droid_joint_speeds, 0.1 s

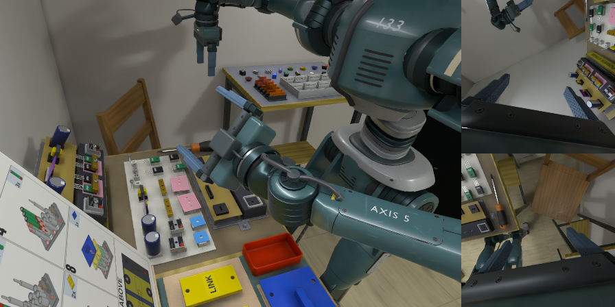R joints 114 90 -106 122 -85 97 -147, 333 -395 216, 0 0 -100, 0 -100 0, 110. L joints 59 59 -72 109 -4 26 -52, 476 75 281, 28 -96 4, 61 15 -78, 110. Torso joints 428. Base. Camera 609 520 534, -32 -76 -56, -94 35 6

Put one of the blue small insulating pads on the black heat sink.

[0.00, 0.00, 0.00, 0.00, 0.00, 0.00, 0.00, 0.00, 0.31, -0.42, -0.25, -0.26, -1.17, 0.75, -0.79, 0.00, 0.000, 0.000, 0.000, 0.00]
